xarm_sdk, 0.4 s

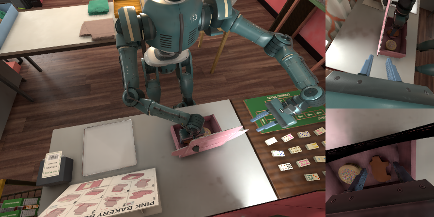R 516 -42 51, 1 1 -100, 2 -100 -1, 72. L 577 221 220, 2 -65 -76, -100 -2 -1, 35. Base. Camera 729 -234 831, -48 12 -87, 26 97 -1
right.set_servo_cartesian([516.2, -42.3, 51.4, -179.7, -0.4, 1.1])
right.set_gripper_position(559)
left.set_servo_cartesian([576.5, 221.4, 220.3, -179.5, -40.3, -89.2])
left.set_gripper_position(271)
base.move(0.0, 0.0, 0.0)

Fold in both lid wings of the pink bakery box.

right.set_servo_cartesian([509.3, -69.2, 138.8, -177.6, -2.6, 11.8])
left.set_servo_cartesian([576.5, 221.3, 220.2, -179.4, -40.2, -89.2])
